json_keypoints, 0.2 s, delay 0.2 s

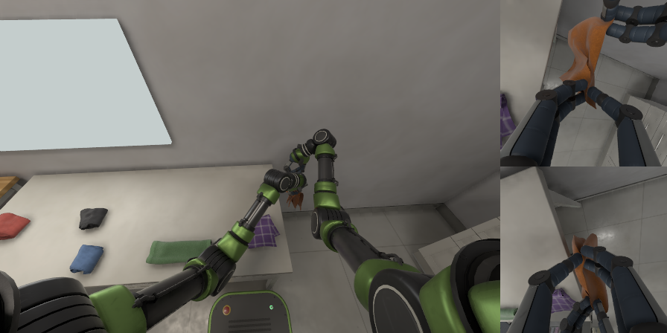R 662 -252 913, 0 10 -100, -12 -99 -10, 0, tips 0 -9 145, 12 5 147, -12 6 147. L 553 -243 913, 27 -25 -93, 22 -92 31, 0, tips 0 14 146, 12 -2 146, -12 -1 147. Base. Head -3 49. Camera 113 -6 1600, 66 -3 -75, -5 -100 0
{"right": {"points": [662.8, -264.1, 1032.6, 663.5, -242.4, 914.1, 661.1, -262.2, 912.2], "thumb": [0.0, -9.2, 145.1], "index": [11.5, 4.6, 146.7], "middle": [-11.5, 5.8, 146.7]}, "left": {"points": [521.4, -212.7, 1025.0, 555.6, -251.8, 916.4, 551.2, -233.3, 910.2], "thumb": [0.0, 13.9, 145.5], "index": [11.5, -2.4, 146.1], "middle": [-11.5, -1.3, 146.7]}, "base": [0.0, 0.0, 0.000], "head": [-0.049, 0.849]}

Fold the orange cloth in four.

{"right": {"points": [662.9, -257.4, 997.4, 663.8, -236.0, 878.9, 661.4, -255.7, 877.0], "thumb": [0.0, 3.0, 139.6], "index": [11.5, -6.3, 142.0], "middle": [-11.5, -4.3, 142.2]}, "left": {"points": [521.5, -205.6, 989.5, 555.8, -245.0, 881.1, 551.4, -226.5, 874.8], "thumb": [0.0, 0.2, 139.8], "index": [11.5, 6.0, 142.2], "middle": [-11.5, 9.7, 141.7]}, "head": [-0.051, 0.851]}
